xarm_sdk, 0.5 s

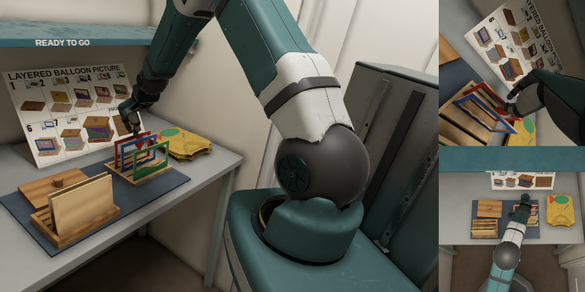R 266 -604 133, -16 -15 -97, 56 -83 4, 4, tips 15 33 124, 16 60 126, 6 44 74. Base. Camera 305 258 534, -33 -83 -44, -94 30 15
arm.set_servo_cartesian([266.2, -604.3, 133.4, 177.9, 12.7, 33.7])
arm.set_gripper_position(32)
arm.move_thumb(15.2, 33.4, 124.2)
arm.move_index(15.6, 60.2, 125.8)
arm.move_middle(6.4, 43.9, 74.3)
base.move(0.0, 0.0, 0.0)

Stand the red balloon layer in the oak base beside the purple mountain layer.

arm.set_servo_cartesian([265.9, -604.1, 119.0, 177.9, 12.8, 33.6])
arm.move_thumb(15.2, 33.2, 124.2)
arm.move_index(15.5, 60.2, 125.8)
arm.move_middle(6.4, 44.0, 73.9)
base.move(-0.1, 0.0, 0.0)
